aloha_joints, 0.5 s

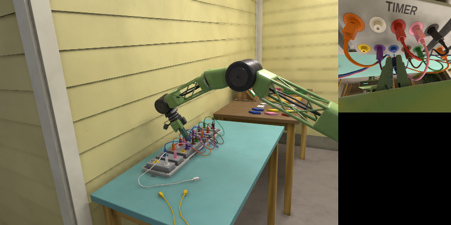R joints 5 58 57 -13 91 156, 996 -129 894, -44 -19 -88, 38 -92 0, 11. Torso joints 554. Base. Camera 357 969 1400, 55 -80 -26, -83 -55 -8
[0.081, 1.012, 0.999, -0.222, 1.581, 2.720, 0.10, 0.554, 0.000, 0.000, 0.000]

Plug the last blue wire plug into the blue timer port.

[0.082, 1.023, 1.013, -0.223, 1.557, 2.724, 0.00, 0.554, 0.000, 0.000, 0.000]
